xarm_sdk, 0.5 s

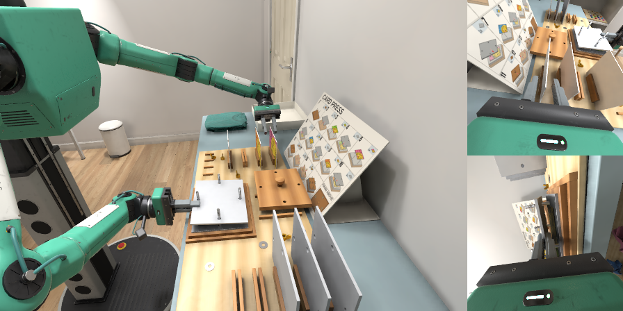R 454 -174 863, 100 1 -8, -8 0 -100, 4. L 742 198 913, 0 -86 -51, -100 0 0, 30. Base. Camera 575 -731 1360, 0 86 -51, 100 -5 -7
right.set_servo_cartesian([453.6, -173.5, 863.3, -94.3, -0.1, -89.7])
right.set_gripper_position(31)
left.set_servo_cartesian([742.2, 197.5, 913.3, -179.5, -59.5, -90.6])
left.set_gripper_position(233)
base.move(0.0, 0.0, 0.0)

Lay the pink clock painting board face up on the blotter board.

right.set_servo_cartesian([453.5, -173.5, 860.1, -95.3, -0.1, -89.7])
right.set_gripper_position(147)
left.set_servo_cartesian([742.5, 197.0, 913.0, -179.7, -59.6, -90.6])
left.set_gripper_position(1)
